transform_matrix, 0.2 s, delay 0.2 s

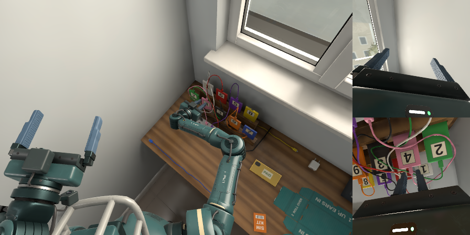R 638 -307 180, 58 -66 -48, 75 66 0, 24. L 323 -1 802, 97 -20 -11, 22 95 21, 110. Base. Camera 120 -249 1142, 43 8 -90, -13 -98 -15
right matrix: -0.311 0.754 0.579 0.638 0.362 0.657 -0.662 -0.307 -0.879 0.004 -0.477 0.180; gripper: 0.024
left matrix: -0.063 0.217 0.974 0.323 0.228 0.953 -0.198 -0.001 -0.972 0.210 -0.110 0.802; gripper: 0.110
base: 0.000 0.000 0.000

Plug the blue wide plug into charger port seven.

right matrix: -0.465 0.582 0.667 0.596 0.273 0.811 -0.517 -0.238 -0.842 -0.058 -0.536 0.201
left matrix: -0.063 0.217 0.974 0.322 0.228 0.954 -0.197 -0.001 -0.972 0.209 -0.110 0.802
